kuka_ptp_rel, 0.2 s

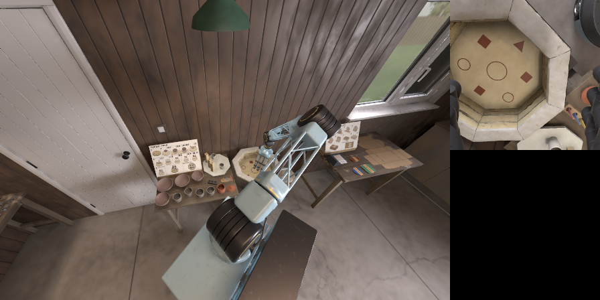R joints 101 68 35 91 124 -40 53, 226 -693 264, 0 0 -100, 0 100 0, 152, tips 0 -92 176, 30 90 178, 0 90 178, -30 90 178. Torso joints 881. Base. Head -52 46. Camera -11 139 1234, 43 -55 -72, -79 -61 0

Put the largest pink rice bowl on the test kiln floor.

PTP_REL {A1 -1.06, A2 -0.41, A3 -0.23, A4 0.83, A5 -0.13, A6 0.45, A7 1.52}
